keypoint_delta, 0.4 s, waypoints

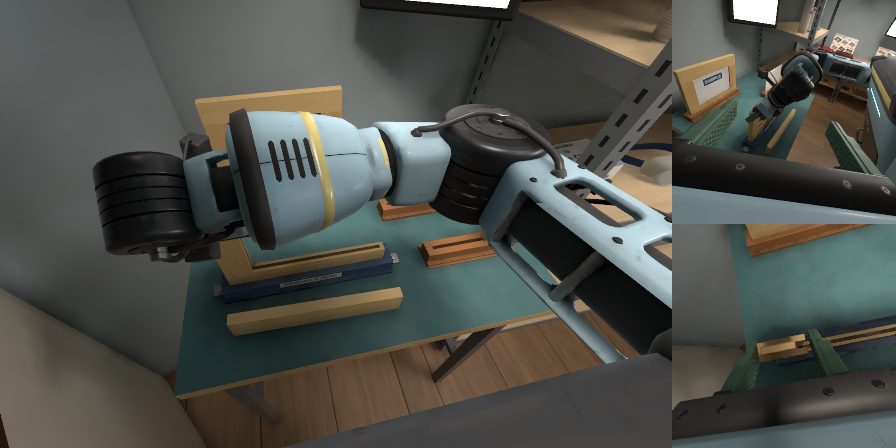R -177 345 281, -11 83 54, 98 -1 21, 59. L -344 119 90, 82 25 51, 52 1 -85, 110. Base. Head -12 49. Camera 511, 0 76 65, 100 0 0

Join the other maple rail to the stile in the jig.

R500493498493500499507500502 B500500500
